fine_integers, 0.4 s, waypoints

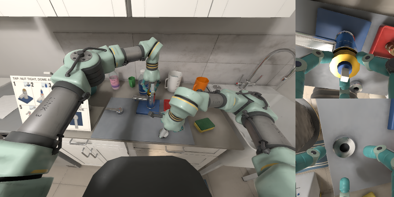R 367 -99 95, 21 8 -98, 75 -65 11, 67, tips 0 -42 146, 36 20 147, -36 20 147. L 582 -31 158, 0 1 -100, 57 -82 0, 40, tips 0 28 146, 25 -14 146, -24 -14 146. Base. Head -1 42. Camera 111 -2 530, 74 -1 -68, -2 -100 0
36732,-9907,9474,28163,13070,3430,6688,0,-4167,14634,3626,2040,14675,-3560,2042,14661,58164,-3054,15765,-29911,-9435,-14,3999,0,2821,14560,2462,-1368,14599,-2382,-1396,14566,0,0,0,-157,7363

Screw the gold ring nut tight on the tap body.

36709,-9929,9481,28167,13069,3434,6724,0,-4176,14631,3641,2037,14668,-3574,2054,14660,58147,-3057,15929,-30464,7637,-10,2503,0,-214,12997,-1252,872,11991,1189,704,12066,1,12,2,-153,7362
